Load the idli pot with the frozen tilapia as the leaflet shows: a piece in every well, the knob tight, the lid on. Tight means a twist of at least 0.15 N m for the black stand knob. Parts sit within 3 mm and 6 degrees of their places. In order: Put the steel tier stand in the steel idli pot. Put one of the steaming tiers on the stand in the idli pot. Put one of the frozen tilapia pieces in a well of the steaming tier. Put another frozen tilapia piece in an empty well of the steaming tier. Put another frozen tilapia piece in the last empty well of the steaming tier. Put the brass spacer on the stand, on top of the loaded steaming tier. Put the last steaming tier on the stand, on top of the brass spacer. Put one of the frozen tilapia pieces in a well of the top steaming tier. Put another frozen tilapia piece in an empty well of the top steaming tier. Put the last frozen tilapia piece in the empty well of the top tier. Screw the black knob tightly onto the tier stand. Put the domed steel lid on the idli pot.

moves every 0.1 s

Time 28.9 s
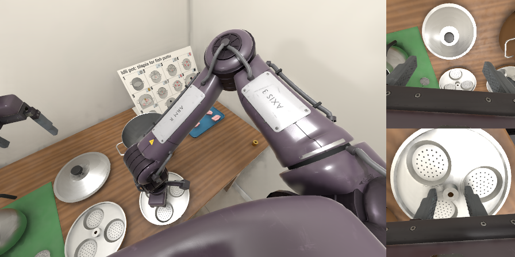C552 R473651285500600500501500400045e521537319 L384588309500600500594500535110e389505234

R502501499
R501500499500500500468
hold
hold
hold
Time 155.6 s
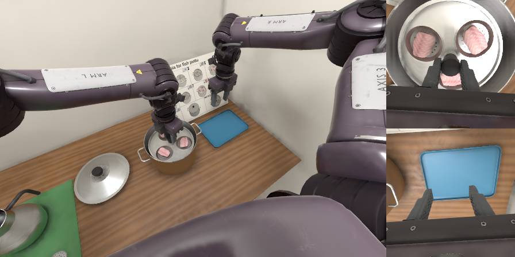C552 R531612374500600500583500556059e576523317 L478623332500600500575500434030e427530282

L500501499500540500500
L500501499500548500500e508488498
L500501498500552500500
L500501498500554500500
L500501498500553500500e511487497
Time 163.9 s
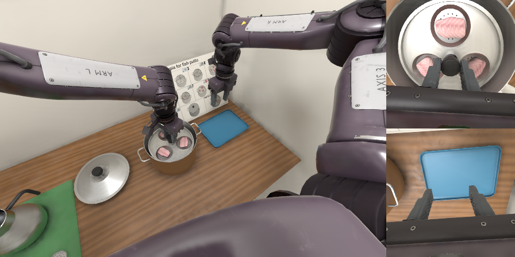C552 R530612374500600500583500556059e575523317 L477624332500600500423500564030e435516279

L499502498500553500500e501504502
L499502498500553500500e501505502
L499502498500554500500e502503502
L499502498500554500500e503502502
L499502498500553500500e503503502
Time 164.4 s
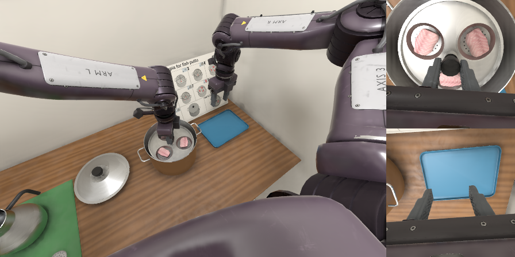C552 R530612374500600500583500556059e575523317 L478624332500600500515500599030e435516279

L499502498500553500500
L499502498500552500500
L499502498500545500500
L499502498500534500514
L499502498500519500513
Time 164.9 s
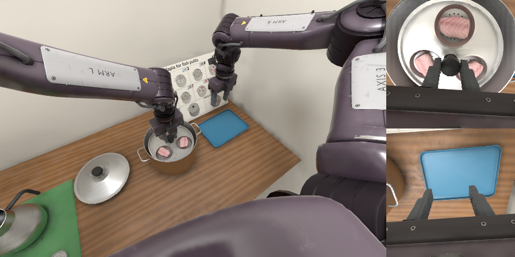C552 R530612374500600500583500556059e575523317 L477624332500600500583500556030e440512277

hold
L499501498500501500500
L500500499
hold
hold
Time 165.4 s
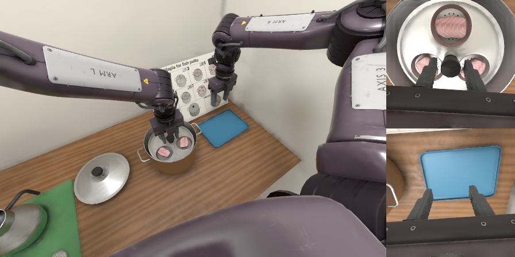C552 R530612374500600500583500556059e575523317 L478624332500600500588500547043e441511277

hold
hold
hold
L499499499500481500500
L499498498500461500500
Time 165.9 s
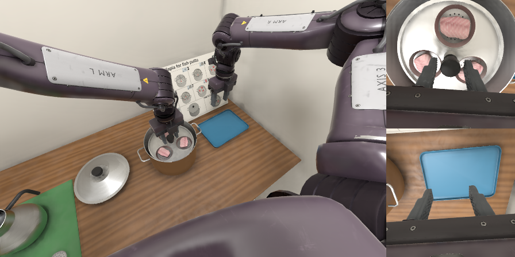C552 R530612374500600500583500556059e575523317 L478624332500600500577500564043e440512277

L499498498500452500500
L499499499501449500500
L500500498500447500500
L500499498500447500500
L500499499500447500500
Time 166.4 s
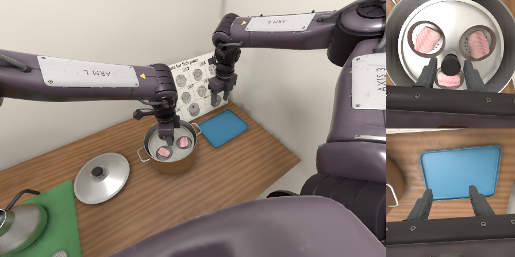C552 R530612374500600500583500556059e576523317 L478624332500600500488500599043e432519280

L499500499500447500500
L499500498500447500500
L499499498500447500500
L500499498500448500500
L500500499500447500500
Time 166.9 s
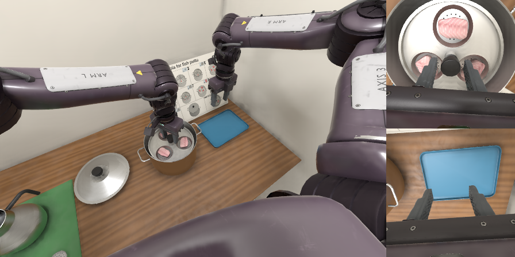C552 R530612374500600500583500556059e576523317 L478624332500600500409500541043e427528282

L499500499500447500500e501508503
L499499498500448500500e502501501
L500499498500447500500e502502501
L500500498500447500500e503501501
L500499498500447500500e502502501
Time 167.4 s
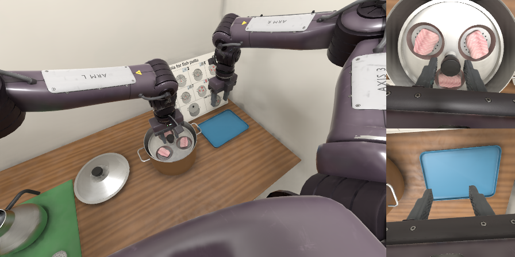C552 R531612374500600500583500556059e576523317 L478624332500600500418500443043e427530283

L499499498500447500500e502501501
L499500499500447500500e502502501
L500499499500447500500e503501501
L500499498500447500500e503501501
L499499498500447500500e501503501
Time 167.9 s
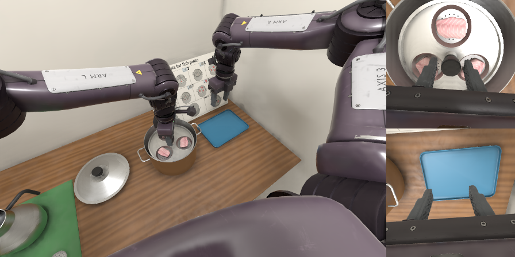C552 R530612374500600500583500556059e576523317 L478624332500600500506500400043e427530283

L499500498500447500500e502502501
L499500498500449500477e502502501
L500499498500457500500e503500501
L500499499500466499500
L499499499500481499500
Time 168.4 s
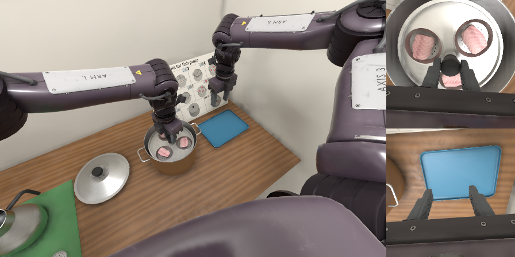C552 R530612374500600500583500556059e575523317 L478624332500600500576500435030e426531283

hold
hold
L499500498500500500500
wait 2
L499502498500519500500e507494500
L499504498500539500500
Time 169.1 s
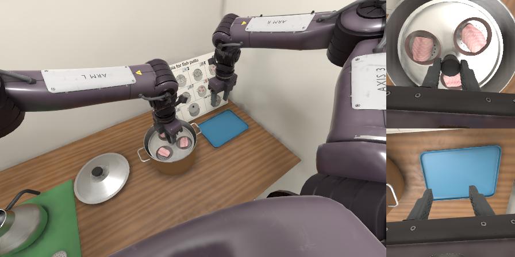C552 R530612374500600500583500556059e575523317 L478624332500600500563500423030e427530283

L499504498500548500500
L499504498500552500500
L499504498500554500500e512486498
L499504498500554500500
L499504498500554501500
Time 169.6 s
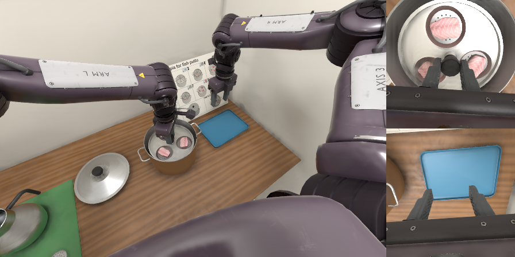C552 R530612374500600500583500556059e575523317 L478624332501600500480500402030e431522281

L499504498501554501500
L499504498500554500500
L499504499500554500500e509495499
L499504499501554500500e504501501
L499504499501553500500e502503502
